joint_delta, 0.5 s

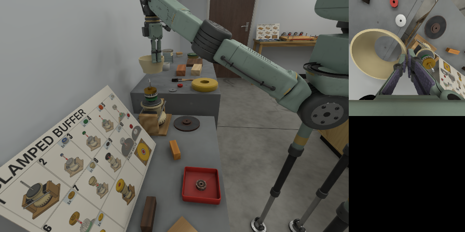R joints 14 117 89 40 73 112 94, 735 -372 292, 0 1 -100, -48 88 0, 3. Torso joints 612. Camera 620 438 470, 4 -85 -52, -100 -3 -4

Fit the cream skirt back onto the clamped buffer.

R301545440677426509487498
